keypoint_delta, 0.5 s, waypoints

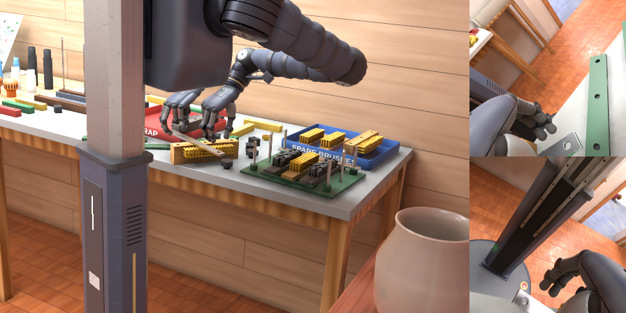R -17 459 1505, 0 100 0, -76 0 -65, 37, tips 15 21 124, 24 73 125, 6 73 125, -10 41 62, -21 39 56. L -147 487 1647, 0 100 0, 77 0 64, 38, tips 15 -20 124, 24 -73 125, 6 -73 126, -10 -41 62, -22 -40 56. Base. Camera 561, 2 32 95, 100 -6 0

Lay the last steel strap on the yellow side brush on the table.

R622466505499500507499500494t500500500i500500500m500500500r500499503l500500502 L588449494503500502497499496t500500500i500500500m500499500r500500503l500500503 B500500500
